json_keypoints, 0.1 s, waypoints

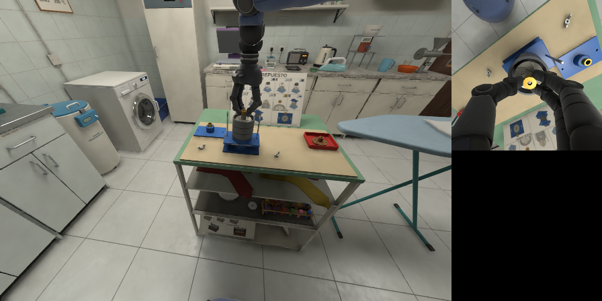R 739 -11 196, 0 0 -100, 62 79 0, 12, tips 0 -16 176, 15 19 178, -15 19 178. Base. Camera 142 6 464, 77 8 -63, 11 -99 0
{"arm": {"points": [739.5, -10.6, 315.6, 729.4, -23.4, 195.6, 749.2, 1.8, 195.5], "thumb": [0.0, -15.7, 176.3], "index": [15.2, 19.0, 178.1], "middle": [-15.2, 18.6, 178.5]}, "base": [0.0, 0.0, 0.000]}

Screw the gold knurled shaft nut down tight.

{"arm": {"points": [739.1, -11.4, 315.9, 731.2, -18.5, 196.0, 745.8, -4.9, 195.9], "thumb": [0.0, -14.2, 175.2], "index": [15.2, 16.9, 176.6], "middle": [-15.2, 16.5, 177.4]}, "base": [0.0, 0.1, 0.000]}
